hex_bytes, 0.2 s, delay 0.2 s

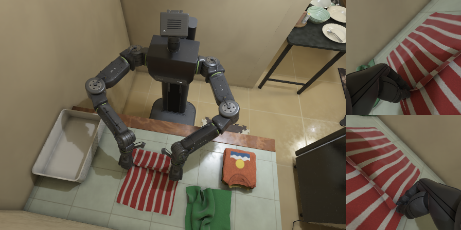R -200 1026 238, 3 99 13, -18 14 -97, 0, tips 13 33 104, 18 41 105, 5 42 105, -10 38 102, -23 40 92. L 24 1026 184, 2 99 13, 18 -14 97, 0, tips 12 -33 105, 18 -42 105, 3 -41 105, -11 -38 102, -23 -40 92. Base. Camera 1909, 2 89 46, 100 -2 0

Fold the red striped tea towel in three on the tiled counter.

8028587FF7D88017FDFFF8008008008008008008008008008008008008008008008007B580082A7F3800FFF800800800800800800800800800800800800800800800800800800
